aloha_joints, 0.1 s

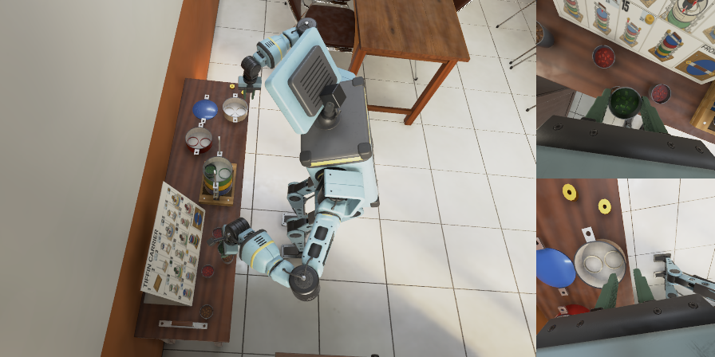R joints 131 79 -121 120 86 -76 -54, 391 -403 130, 0 0 -100, -100 -9 0, 28. L joints 114 77 -106 122 68 -69 -120, 441 388 120, 25 5 -97, 18 -98 0, 50. Torso joints 431. Base. Camera 383 841 1586, -7 -47 -88, -99 -4 10
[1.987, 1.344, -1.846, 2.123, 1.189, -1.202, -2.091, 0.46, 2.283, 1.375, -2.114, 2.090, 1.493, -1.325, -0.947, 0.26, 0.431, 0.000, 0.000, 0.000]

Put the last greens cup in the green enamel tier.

[1.992, 1.230, -1.803, 2.174, 1.195, -1.278, -1.968, 0.42, 2.283, 1.375, -2.115, 2.090, 1.493, -1.324, -0.948, 0.26, 0.431, 0.000, 0.000, 0.000]
